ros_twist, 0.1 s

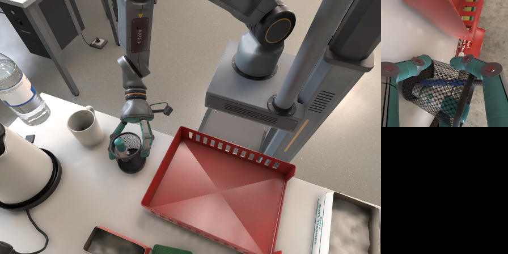R 286 463 57, -39 79 -47, 27 59 77, 66, tips 0 -30 146, 19 7 144, -63 37 146. Camera 51 711 663, 18 -52 -83, -94 -35 2

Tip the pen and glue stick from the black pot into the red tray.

twist: {linear: {x: 0.000, y: 0.000, z: 0.000}, angular: {x: -0.01, y: -0.04, z: 0.03}}
gripper: {position: 0.052}
thumb: {thumb_x: 0.000, thumb_y: 0.000, thumb_z: 0.000}
index: {index_x: -0.003, index_y: 0.015, index_z: -0.001}
middle: {middle_x: 0.000, middle_y: 0.000, middle_z: 0.000}
